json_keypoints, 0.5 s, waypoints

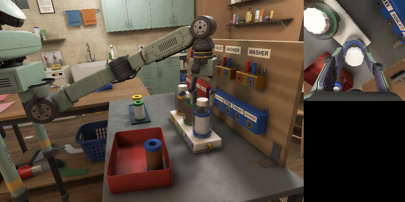R 844 -149 191, 0 0 -100, 76 -65 0, 52. Base. Camera 597 -746 435, 9 93 -35, 99 -13 -9
{"arm": {"points": [844.5, -149.4, 311.2, 816.7, -125.5, 191.3, 871.4, -172.8, 191.1]}, "base": [0.0, 0.0, 0.000]}

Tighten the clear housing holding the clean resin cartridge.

{"arm": {"points": [844.0, -149.8, 310.7, 811.0, -163.8, 190.7, 877.1, -134.5, 190.8]}, "base": [-0.2, 0.0, 0.000]}
